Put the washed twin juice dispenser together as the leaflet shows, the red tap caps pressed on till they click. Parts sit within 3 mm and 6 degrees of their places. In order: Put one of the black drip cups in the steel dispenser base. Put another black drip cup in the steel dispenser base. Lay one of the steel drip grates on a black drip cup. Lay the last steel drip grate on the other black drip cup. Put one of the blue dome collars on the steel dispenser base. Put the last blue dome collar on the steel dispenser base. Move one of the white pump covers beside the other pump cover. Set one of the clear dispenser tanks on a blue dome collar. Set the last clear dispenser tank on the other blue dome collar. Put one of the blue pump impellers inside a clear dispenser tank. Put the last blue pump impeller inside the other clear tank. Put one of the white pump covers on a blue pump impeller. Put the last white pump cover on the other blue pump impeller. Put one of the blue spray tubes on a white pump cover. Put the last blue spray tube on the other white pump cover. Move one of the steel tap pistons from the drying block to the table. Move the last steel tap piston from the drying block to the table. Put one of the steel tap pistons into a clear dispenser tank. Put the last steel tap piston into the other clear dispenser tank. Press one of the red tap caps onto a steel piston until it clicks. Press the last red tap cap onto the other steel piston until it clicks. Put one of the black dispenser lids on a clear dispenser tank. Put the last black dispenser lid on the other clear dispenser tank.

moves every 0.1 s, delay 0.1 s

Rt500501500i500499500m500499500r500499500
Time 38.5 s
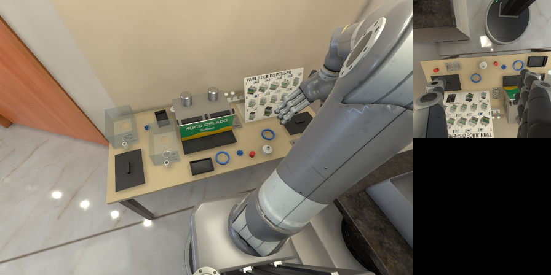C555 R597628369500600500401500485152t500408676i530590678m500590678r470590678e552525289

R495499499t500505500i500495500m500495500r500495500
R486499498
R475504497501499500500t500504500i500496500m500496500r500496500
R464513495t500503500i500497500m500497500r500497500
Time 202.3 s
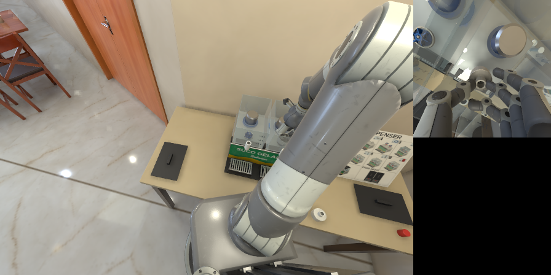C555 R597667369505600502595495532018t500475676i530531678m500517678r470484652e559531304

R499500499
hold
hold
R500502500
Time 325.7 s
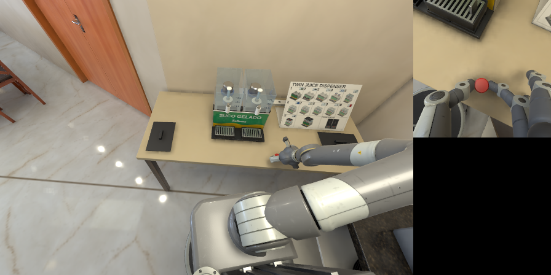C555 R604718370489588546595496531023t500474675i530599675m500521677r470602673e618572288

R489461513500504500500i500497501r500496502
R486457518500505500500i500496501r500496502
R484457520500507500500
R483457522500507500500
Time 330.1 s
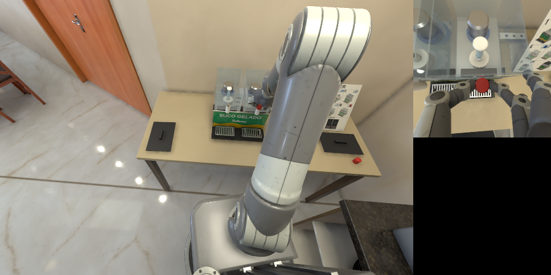C555 R574664418511588546599496484023t500475674i530594676m500522677r470596676e545535317

R500483499
R500491500
R500498501
hold
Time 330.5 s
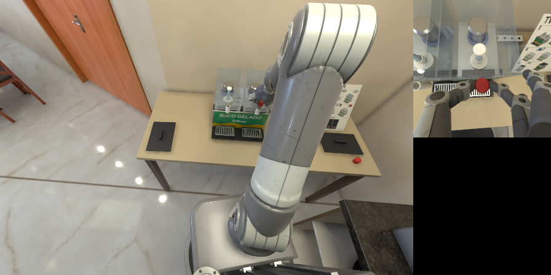C555 R574660419511588546599496484023t500475674i530594676m500522677r470596676e543534315

hold
R499500500500500498500
R498500500499500496500
R497499500
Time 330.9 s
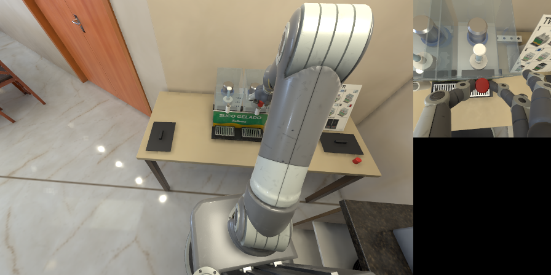C555 R573660419513588546599493485023t500475674i530594676m500522677r470596676e541534316

hold
R501500500
hold
hold
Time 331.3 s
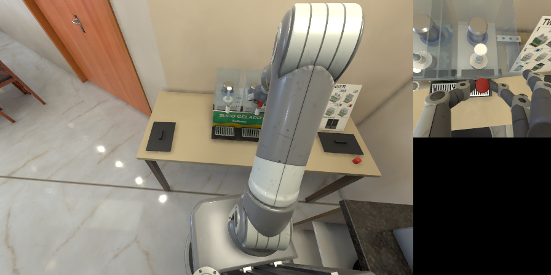C555 R573659419514588545598492484023t500475674i530594676m500522677r470596676e540534316

R500501500500501499500
R501503499500502499500
R500506500500503499500
R500508500
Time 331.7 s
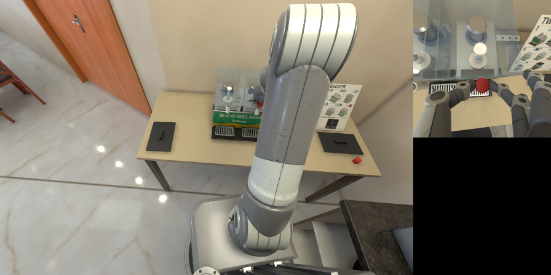C555 R573661419516588545598491482023t500475674i530594676m500522677r470596676e538535318

R500513500
R501516500
R500515500
R499512500
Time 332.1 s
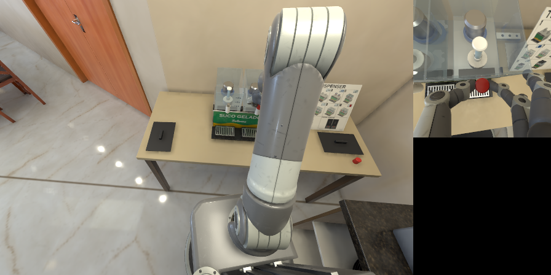C555 R573666419517587545598491481023t500476674i530594676m500522677r470596676e538536321

hold
R499512499
hold
hold
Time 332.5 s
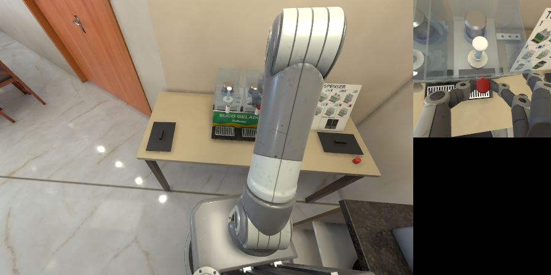C555 R573666419517587546598491481023t500476674i530594676m500522677r470596676e539537321

R500500500499500500500
R501489500500500500500
R501484500
R501482499
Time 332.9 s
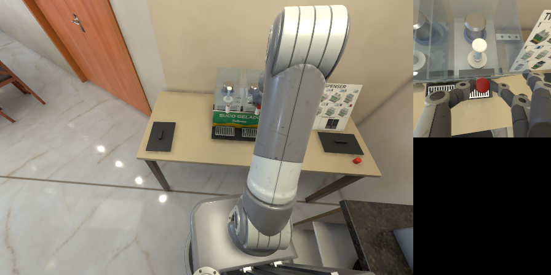C555 R574662419517587546598491481023t500476674i530594676m500522678r470596676e538535318

R500485500
R500488501
R500494500
R500498500
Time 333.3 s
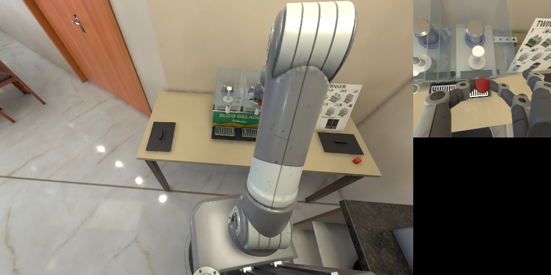C555 R574657419517587546598491481023t500476674i530594676m500522678r470596676e537533315

hold
hold
R498505499499500499500
R497509498
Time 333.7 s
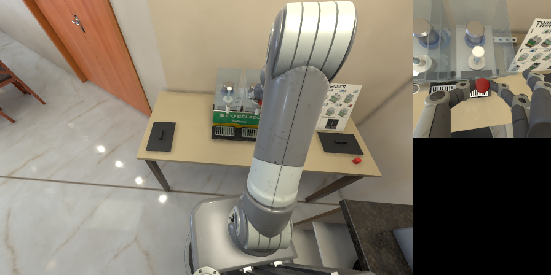C555 R573658419517587546598490481023t500476674i530594676m500522678r470596676e536534316

R498507499499500500500
hold
hold
hold
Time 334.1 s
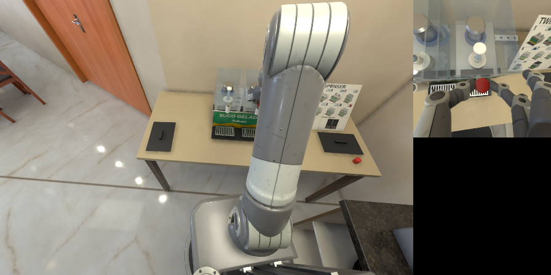C555 R573659418517588545598490481023t500476674i530594676m500522678r470596676e536534317

R500502500
R500505500
R500507500
R500509500
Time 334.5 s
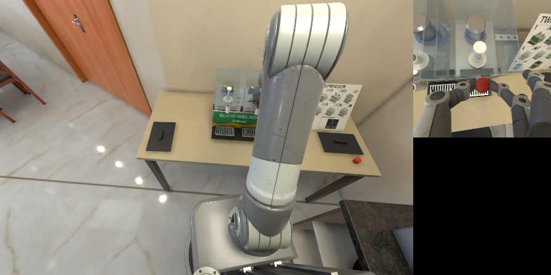C555 R573661418517588545598490481023t500476674i530594676m500522678r470596676e536535318

R500513499
R500516500
R500514500
R500512499
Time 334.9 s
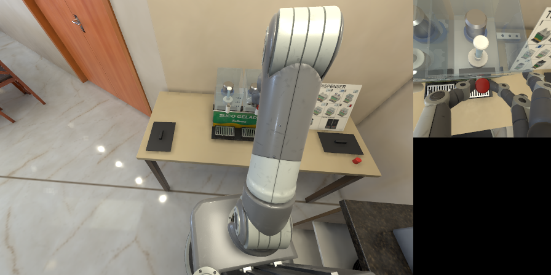C555 R573666419517587545598490481023t500476674i530594676m500522677r470596676e537536321

hold
hold
hold
R500500500499500500500
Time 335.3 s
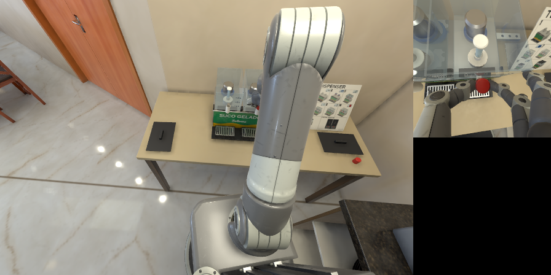C555 R573666419517587546598491481023t500476674i530594676m500522677r470596676e538536321

R501490500500500500500
R501484500
R500481499
R500485500500500499500
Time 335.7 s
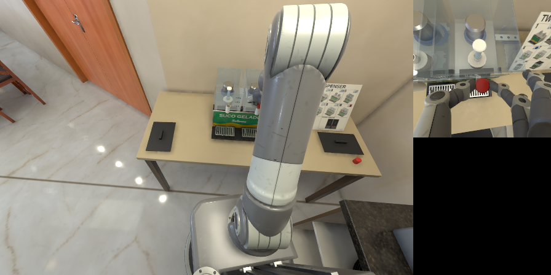C555 R573660418517587546598491481023t500476674i530594676m500522677r470596676e537534317

R500489501
R500493500
hold
hold
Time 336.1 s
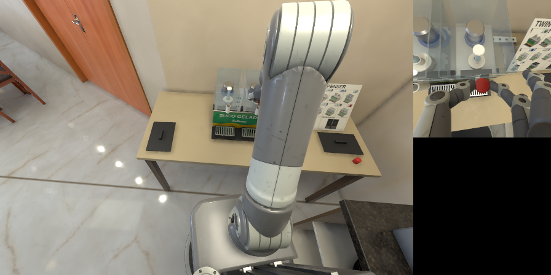C555 R573657418518587546598490481023t500476674i530594676m500522677r470596676e535533315

hold
R499506501497500498500
R498510501494501496500e489507513
R498507502e492505509
